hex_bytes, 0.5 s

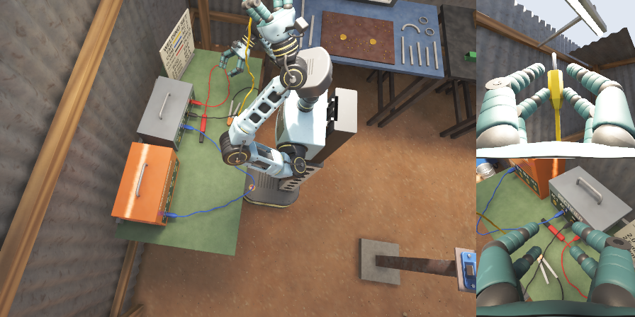R 1 1048 765, -59 60 -53, -67 0 74, 40, tips 19 -28 131, 19 28 131, -19 28 131, -19 -28 131. L 67 410 532, -45 -68 57, 79 0 62, 27, tips 19 21 131, 19 -21 131, -19 -14 129, -19 17 131. Base. Camera 2204, 5 95 31, 100 -5 0

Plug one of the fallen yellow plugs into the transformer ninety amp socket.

800800800800800800A4680080080080080080080080080080080080072C5F64728CC7988B7C30800800800800800800800800800800800800800800800
